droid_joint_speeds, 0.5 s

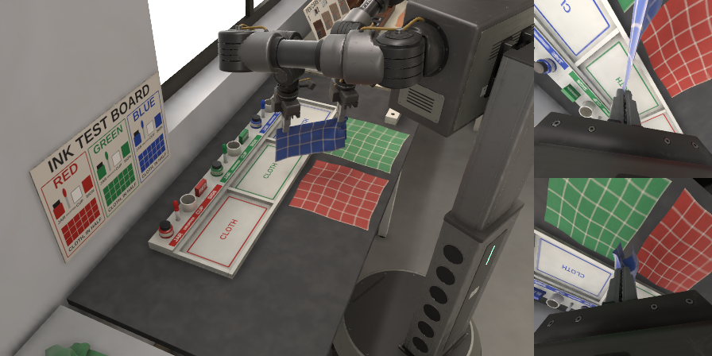R joints 85 -7 -113 98 -70 -11 127, 406 19 163, 6 -2 -100, -92 38 -6, 2. L joints 81 29 -106 105 -70 -15 53, 478 193 163, 6 -2 -100, -92 38 -6, 2. Torso joints 876. Base. Camera -484 1092 1075, 58 -49 -65, -65 -76 0

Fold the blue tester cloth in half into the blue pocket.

[0.14, 0.17, -0.21, -0.22, 0.27, -0.10, -0.88, 0.99, -0.03, -0.15, 0.07, -0.18, 0.03, -0.27, 0.46, 0.99, -0.007, 0.000, 0.000, 0.000]
